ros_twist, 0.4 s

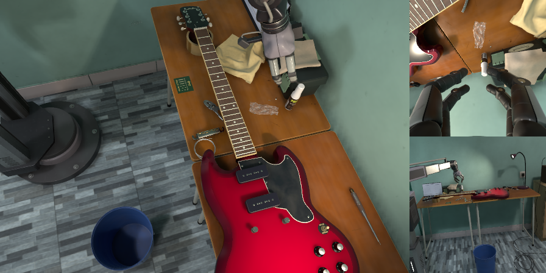R 872 -438 904, 39 -21 -90, 35 93 -6, 33, tips 18 -25 147, 18 24 146, -18 24 146, -18 -24 146. Camera 502 -832 1479, 18 41 -89, 96 -27 7

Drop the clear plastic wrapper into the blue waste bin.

twist: {linear: {x: 0.000, y: 0.000, z: -0.102}, angular: {x: 0.02, y: 0.04, z: 0.00}}
gripper: {position: 0.033}
thumb: {thumb_x: 0.000, thumb_y: 0.000, thumb_z: 0.000}
index: {index_x: 0.000, index_y: 0.000, index_z: 0.000}
middle: {middle_x: 0.000, middle_y: 0.000, middle_z: 0.000}
ring: {ring_x: 0.000, ring_y: 0.000, ring_z: 0.000}
